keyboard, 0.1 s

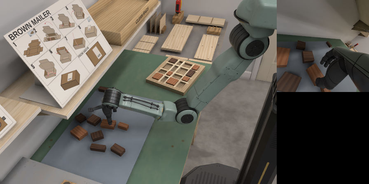R -182 980 992, 0 100 1, -21 0 98, 51, tips 19 21 149, 31 91 150, 8 91 150, -14 48 80. Base. Camera 1050, -2 64 77, 100 3 0

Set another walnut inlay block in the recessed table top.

> a13 s18 q2 x1
